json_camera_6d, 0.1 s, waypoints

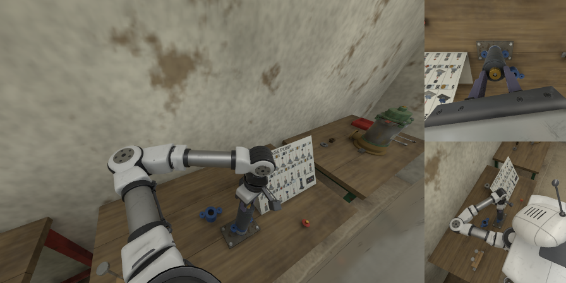R 130 229 519, 0 79 61, -77 39 -50, 38. Base. Camera 728, 0 -79 -61
{"arm": {"position": [0.130, 0.229, 0.519], "rotation": [0.635, 0.475, -0.609, -0.772, 0.385, -0.505], "gripper": 0.038}, "base": [0.000, 0.000, 0.000]}

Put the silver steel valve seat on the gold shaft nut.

{"arm": {"position": [0.130, 0.201, 0.522], "rotation": [0.645, 0.469, -0.603, -0.764, 0.389, -0.515], "gripper": 0.038}, "base": [0.000, 0.001, 0.000]}
